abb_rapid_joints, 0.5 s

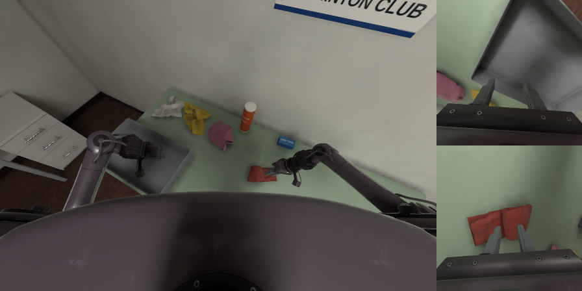R joints 5 54 -33 83 -61 -7 86, 351 -279 91, -1 44 -90, -2 90 44, 30. L joints -9 33 4 111 -84 -58 93, 398 297 211, 26 0 -97, 0 100 0, 55. Torso joints 941. Base. Head 0 62. Camera 119 0 853, 47 0 -88, 0 -100 0
T_ROB_R: MoveAbsJ [4.6,53.5,-32.7,83.4,-60.9,-7.1,86.0], vmax, fine, tool0;
T_ROB_R: g_MoveTo 30.3;
T_ROB_L: MoveAbsJ [-8.5,33.1,4.4,111.3,-83.9,-57.7,93.1], vmax, fine, tool0;
T_ROB_L: g_MoveTo 54.9;
Set_torso [941.1];
Set_base [0.0,0.0,0.0];
Set_head [0.0,62.0];

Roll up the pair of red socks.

T_ROB_R: MoveAbsJ [7.6,51.1,-37.4,94.0,-63.4,-31.7,100.1], vmax, fine, tool0;
Set_base [0.0,0.1,0.0];
